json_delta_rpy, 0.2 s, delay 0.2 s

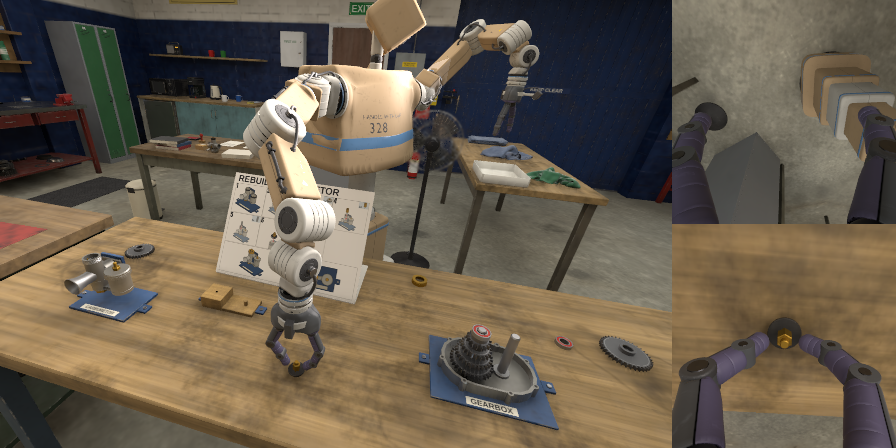R 349 -600 30, 0 0 -100, 85 53 0, 26, tips 0 -21 146, 0 21 147. L 326 389 393, 0 0 -100, 0 -100 0, 126, tips 0 75 146, 0 -74 147. Base. Camera 679 -868 544, -61 66 -44, 72 69 5

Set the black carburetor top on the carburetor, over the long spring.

{"right": {"grip": 0.13, "thumb": {"thumb_x": 0.0, "thumb_y": 5.1, "thumb_z": 0.0}, "index": {"index_x": 0.0, "index_y": -5.8, "index_z": 0.0}}}
